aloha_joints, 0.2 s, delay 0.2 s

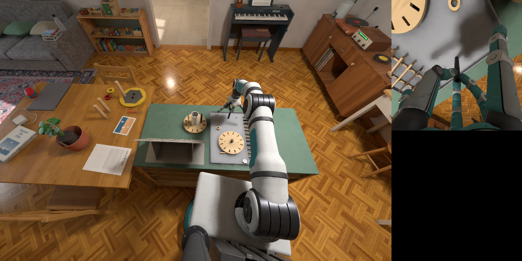R joints -6 78 47 0 55 3, 766 76 115, 0 0 -100, 100 6 0, 8, tips 0 -11 145, 98 -32 141, 8 9 146, -7 10 146, -107 -35 133. Torso joints 865. Base. Camera 11 201 995, 50 10 -86, 20 -98 0
[-0.104, 1.361, 0.817, 0.004, 0.961, 0.044, 0.05, 0.000, -0.011, 0.145, 0.098, -0.032, 0.141, 0.008, 0.009, 0.146, -0.007, 0.010, 0.146, -0.107, -0.035, 0.133, 0.865, 0.000, 0.000, 0.000]

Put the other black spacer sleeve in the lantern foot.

[-0.106, 1.290, 0.872, 0.004, 0.977, 0.046, 0.00, 0.000, 0.005, 0.135, 0.102, -0.033, 0.139, -0.002, -0.001, 0.138, 0.003, -0.004, 0.136, -0.107, -0.035, 0.133, 0.865, 0.000, 0.000, 0.000]
